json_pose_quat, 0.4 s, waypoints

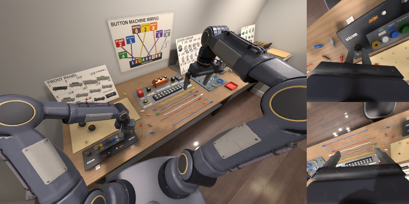R 381 -367 355, 0 0 -100, 0 100 0, 110. L 382 40 65, 0 0 -100, 34 94 0, 21. Base. Camera 47 -25 705, 62 -20 -76, -31 -95 0
{"right": {"position": [0.381, -0.367, 0.355], "rotation": [0.001, 0.000, -1.000, -0.001], "gripper": 0.110}, "left": {"position": [0.382, 0.040, 0.065], "rotation": [0.001, -0.175, -0.985, 0.000], "gripper": 0.021}, "base": [0.000, 0.000, 0.000]}

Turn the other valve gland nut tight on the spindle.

{"right": {"rotation": [0.000, 0.000, -1.000, -0.001]}, "left": {"position": [0.382, 0.040, 0.066], "rotation": [0.001, -0.571, -0.821, 0.000], "gripper": 0.000}}
